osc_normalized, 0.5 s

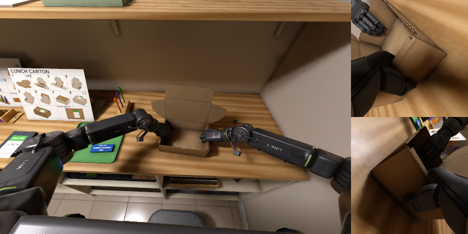R 473 -148 29, 27 6 -96, 10 99 9, 8, tips 13 41 102, 17 60 104, 4 61 103, -10 62 102, -23 63 92. L 495 96 26, 28 15 -95, 4 98 17, 3, tips 12 -38 103, 17 -53 103, 4 -54 103, -11 -54 101, -23 -55 91. Base. Head 3 50. Camera 128 3 631, 64 3 -77, 5 -100 0

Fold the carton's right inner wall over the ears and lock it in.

[-0.001, -0.007, 0.009, -0.083, 0.009, 0.005, 1.00, -0.004, 0.029, -0.008, -0.005, -0.016, 0.000, -0.003, -0.013, 0.005, -0.001, -0.029, -0.004, 0.000, -0.037, -0.005, 0.000, 0.000, 0.000, 0.000, 0.000, 0.000, 1.00, 0.000, 0.000, 0.000, 0.000, 0.000, 0.000, 0.000, 0.000, 0.000, 0.000, 0.000, 0.000, 0.000, 0.000, 0.000, 0.000, 0.000, 0.000, 0.000, 0.000]
